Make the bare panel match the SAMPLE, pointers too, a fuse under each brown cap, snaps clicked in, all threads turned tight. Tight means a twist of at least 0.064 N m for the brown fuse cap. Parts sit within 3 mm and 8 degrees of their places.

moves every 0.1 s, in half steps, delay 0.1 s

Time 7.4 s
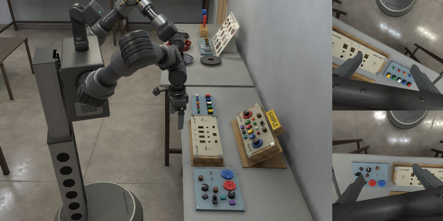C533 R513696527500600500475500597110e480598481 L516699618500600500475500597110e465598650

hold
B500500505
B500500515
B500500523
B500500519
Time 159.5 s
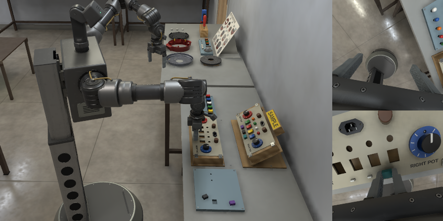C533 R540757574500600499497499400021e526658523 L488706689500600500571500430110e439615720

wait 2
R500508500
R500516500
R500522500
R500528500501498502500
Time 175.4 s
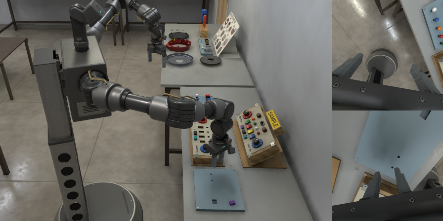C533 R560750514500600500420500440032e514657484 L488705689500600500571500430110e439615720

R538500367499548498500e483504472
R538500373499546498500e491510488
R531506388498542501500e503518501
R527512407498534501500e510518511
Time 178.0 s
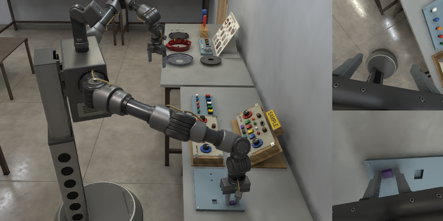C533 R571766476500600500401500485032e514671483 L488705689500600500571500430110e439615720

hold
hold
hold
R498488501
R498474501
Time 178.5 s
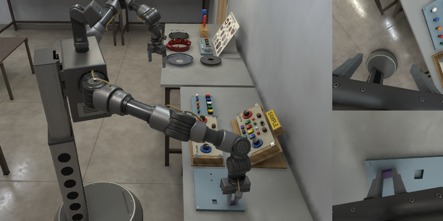C533 R571766476500600500401500485021e514671483 L488705689500600500571500430110e439615720

R500450504
R497432514500496500500
R491428533500488500500
R483440558500480500500
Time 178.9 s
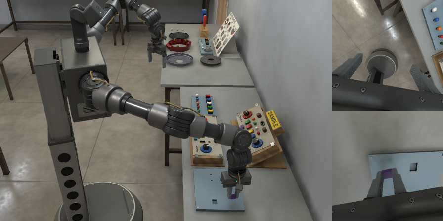C533 R571755477501600500401501484021e513665481 L489706689500600500571500430110e439615720

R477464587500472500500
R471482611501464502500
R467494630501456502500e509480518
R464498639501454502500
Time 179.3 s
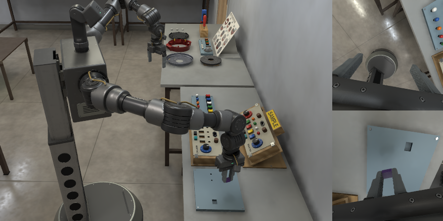C533 R566749495500600500407500463021e511659478 L488705689500600500571500430110e439615720

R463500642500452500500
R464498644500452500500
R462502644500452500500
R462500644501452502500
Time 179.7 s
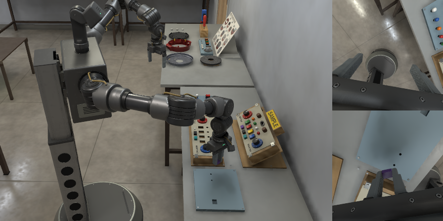C533 R559749523500600500424500435022e515656485 L488705689500600500571500430110e438615720

R463500642501452502500e533494584
R462500644500452500500e532488597
R462500644500452500500
R461500642500452500500
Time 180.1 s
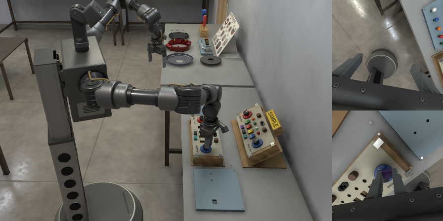C533 R552749552500600499449500414021e522655502 L489705689500600500571500430110e439615720

R463498642502452499500
R464500639502454499500
R468500627500458500500
R472502608500464500500
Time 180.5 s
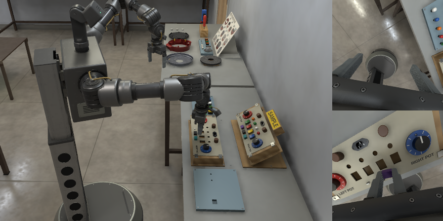C533 R545749580500600500479500402021e525655524 L489706689500600500571500430110e439615720

R479510580500472500500e495500574
R486518554500480500500
R493522528
R497522510
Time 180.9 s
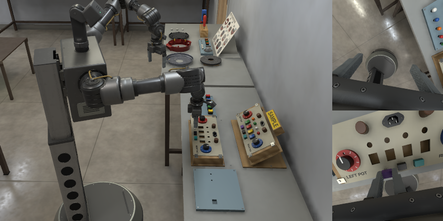C533 R541751595500600499497499400021e525655541 L488706689500600500571500430110e439615720

R500514500502500499500
hold
hold
hold
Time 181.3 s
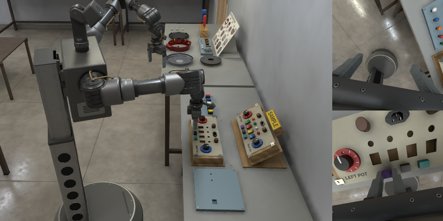C533 R541754595500600500498500400021e525658542 L488705689500600500571500430110e439615720

R500502500
R500504500
R498508501
R497508499
R499508498
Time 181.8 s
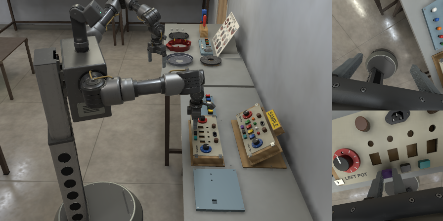C533 R540754595500600500498500400021e525658542 L488706689500600500571500430110e439615720

R500508500
R500508500
R500508500
R500506500
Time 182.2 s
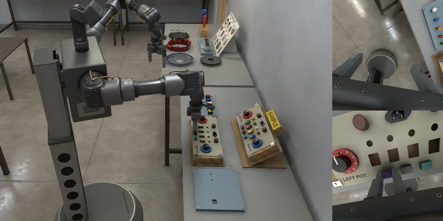C533 R540756595500600500498500400021e525659543 L488706689500600500571500430110e439615720

hold
hold
R500510500
R500518500
R500524500
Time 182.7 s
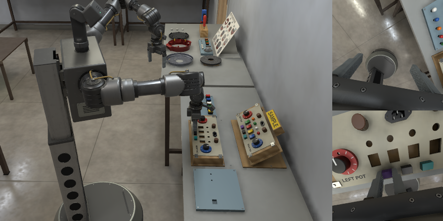C533 R540757595500600500498500400021e525660543 L488705689500600500571500430110e439615720

R500528500
R500530500
R500530500
R500526500
R500518500
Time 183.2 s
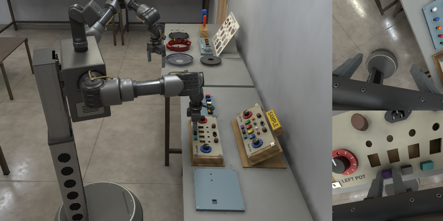C533 R540757595501600500497500400021e525661543 L488705689500600500571500430110e439615720

R500508500
R500500500
R500498500
R500496500
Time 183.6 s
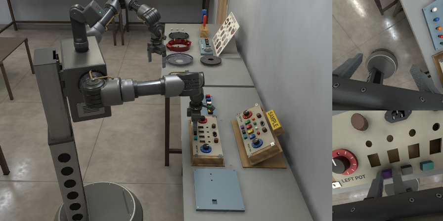C533 R540757595500600500498500400021e525660543 L488706689500600500571500430110e439615720

hold
hold
R500500500
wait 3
R500500500500500500510
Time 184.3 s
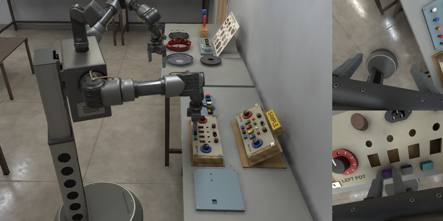C533 R540757595500600500497500400021e525660543 L488705689500600500571500430110e439615720

R500500500500500500508
hold
hold
hold
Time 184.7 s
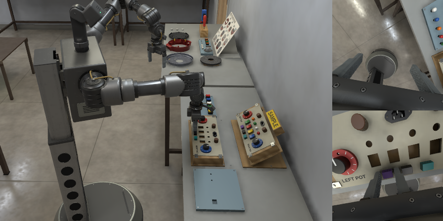C533 R540757595500600500497500400029e525660543 L488705689500600500571500430110e439615720

R499490498
R500478500500500500540
R500454500500500500540
R499434498500500500540
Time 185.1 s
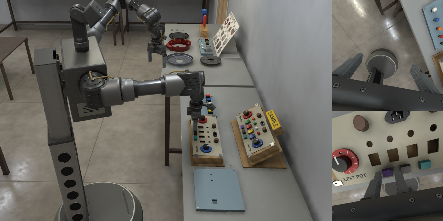C533 R540755595500600500497500400029e525659542 L489706689500600500571500430110e439615720

R503416484500500500540
R505408466500500500540e494428462
R511412438500500500540e490418444
R516424415500500500531e489428423
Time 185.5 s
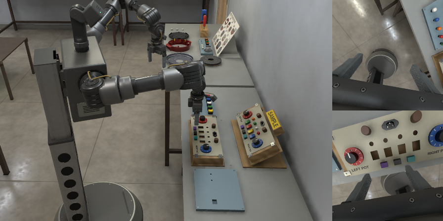C533 R541738591501600500498500400086e524649537 L488706689500600500571500430110e439615720

R521446390e489454402
R523468372e487474390
R526488362
R525496361
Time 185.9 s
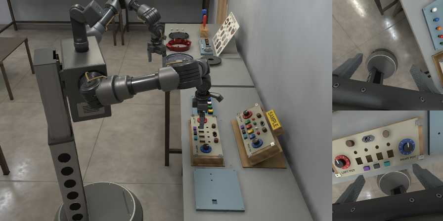C533 R545728569501600500498500400110e522638519 L488706689500600500571500430110e439615720

R526500362
R525500367
R522500385498500501500
R516500405
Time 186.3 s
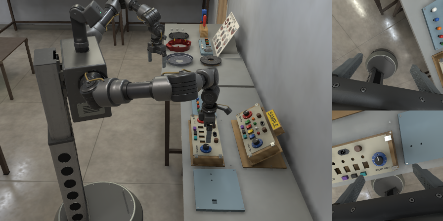C533 R550728542500600501498501400110e517638497 L488705689500600500571500430110e439615720

R512500434e481496460
R508500459
R504498482
R502498493
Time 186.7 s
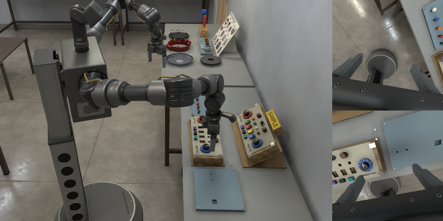C533 R552728530500600500498500400110e513639488 L488705689500600500571500430110e439615720

hold
hold
B500500498
B500500490
B500500476
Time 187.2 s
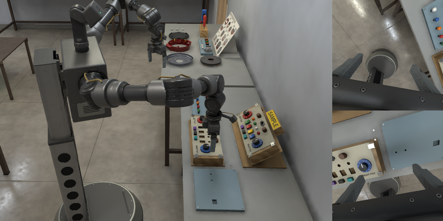C533 R552728529500600500497500400110e513638487 L489706689500600500571500430110e439615720

R499502496 L501500497 B500500460
R500502494 B500500447
R499502492 L502498493 B500500438
B500500432
